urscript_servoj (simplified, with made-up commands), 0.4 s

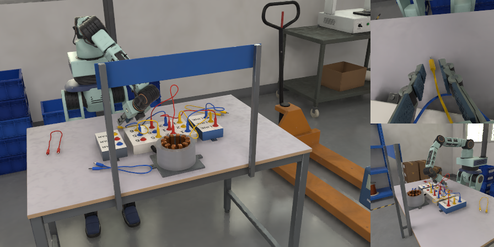R joints 5 78 33 71 -32 92 16, 397 74 857, -72 -26 -64, -33 94 0, 30. Torso joints 450. Base. Camera 1983 -203 1546, -86 31 -41, 35 94 -3
servoj([0.0851, 1.3682, 0.5772, 1.2408, -0.5605, 1.6120, 0.2794])
rq_move(200)
set_torso([0.450])
set_base([0.000, 0.000, 0.0000])

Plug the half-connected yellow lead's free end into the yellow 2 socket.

servoj([0.1007, 1.3739, 0.5577, 1.3319, -0.5839, 1.5287, 0.2859])
rq_move(211)
